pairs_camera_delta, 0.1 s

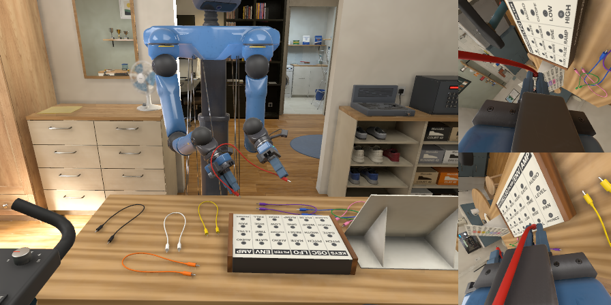R 17 129 1062, 53 84 -12, -69 51 51, 10. L 193 77 1067, 45 79 -41, 44 20 88, 9. Base. Camera 1469, 1 -94 -35

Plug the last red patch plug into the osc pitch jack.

R: position x=+0 y=+0 z=+0 grip=-10 | L: position x=+0 y=+0 z=+0 grip=-9 | base forward=+0 left=+5 turn_left=+0.0
